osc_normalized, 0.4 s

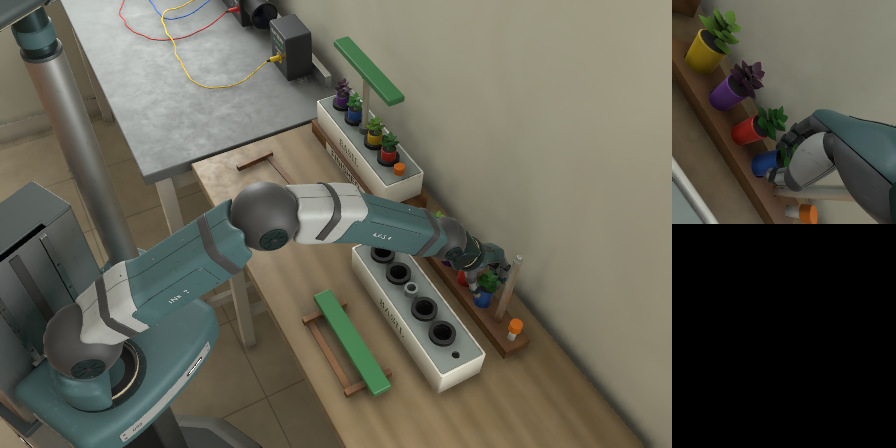R 480 592 73, 25 -7 -97, 28 96 0, 28, tips 15 26 124, 21 68 126, 4 68 125. Base. Camera 661 -203 1154, -37 54 -76, 82 57 0

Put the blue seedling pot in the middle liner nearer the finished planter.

[-0.001, -0.002, 0.217, 0.000, 0.000, 0.000, 0.73, 0.000, 0.000, 0.000, 0.000, 0.000, 0.000, 0.000, 0.000, 0.000, 0.000, 0.000, 0.000]
